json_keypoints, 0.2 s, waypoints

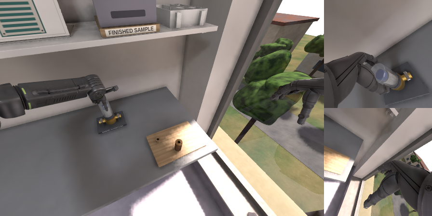R 372 -380 1164, 0 0 -100, 100 0 0, 81, tips 13 -10 103, 18 89 104, 3 90 105, -11 90 102, -24 88 86. L 642 272 964, -1 -1 -100, -84 -54 1, 59, tips 12 -3 105, 20 -75 105, 5 -75 105, -8 -33 55, -18 -32 50. Base. Camera 135 -5 1412, 72 -4 -69, -6 -100 0
{"right": {"points": [372.1, -380.6, 1283.7, 321.4, -380.5, 1163.8, 422.0, -380.4, 1163.5], "thumb": [12.5, -10.4, 103.3], "index": [17.8, 89.0, 104.3], "middle": [3.3, 89.6, 105.3], "ring": [-10.5, 89.9, 102.2], "little": [-23.7, 87.8, 85.8]}, "left": {"points": [642.7, 273.5, 1083.6, 608.3, 250.6, 964.2, 675.0, 293.5, 963.1], "thumb": [12.4, -2.7, 104.6], "index": [20.4, -74.5, 105.2], "middle": [5.3, -74.7, 105.2], "ring": [-8.2, -33.2, 55.0], "little": [-17.5, -32.5, 49.6]}, "base": [0.0, 0.0, 0.000]}

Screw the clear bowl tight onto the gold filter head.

{"right": {"points": [371.9, -381.0, 1283.5, 321.4, -380.8, 1163.6, 422.0, -380.7, 1163.4]}, "left": {"points": [642.7, 271.5, 1084.9, 626.1, 239.7, 964.9, 657.8, 304.0, 964.9], "thumb": [12.4, -5.7, 104.6], "index": [20.4, -70.6, 105.2], "middle": [5.3, -71.5, 105.2], "ring": [-8.2, -34.2, 56.0], "little": [-18.1, -32.6, 48.9]}, "base": [0.1, 0.2, 0.000]}
